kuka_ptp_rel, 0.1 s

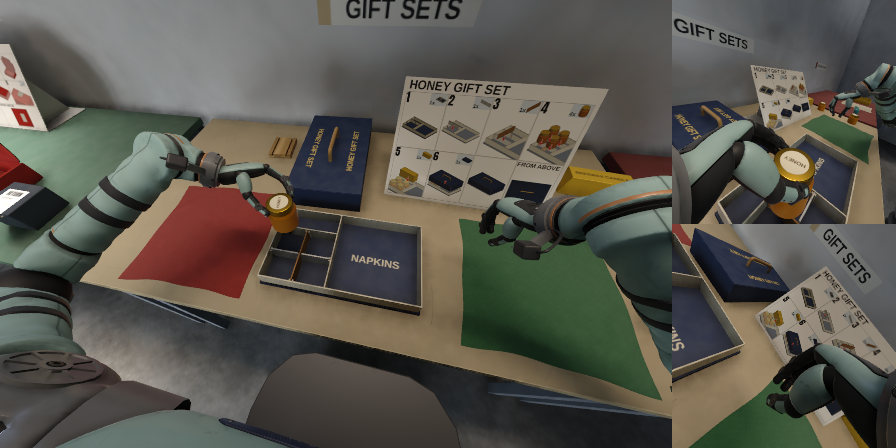R joints 39 49 -13 135 91 -125 83, 447 -200 141, 0 0 -100, 97 26 0, 13, tips 12 26 104, 18 52 106, 3 52 105. L joints 23 66 -3 115 139 -75 38, 416 206 183, -41 -71 -57, -86 50 0, 45, tips 13 -10 104, 17 -67 105, 3 -67 105. Torso joints 200. Base. Camera 164 19 510, 56 16 -82, 22 -97 -4

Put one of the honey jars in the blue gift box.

L: GRIP(29.9)
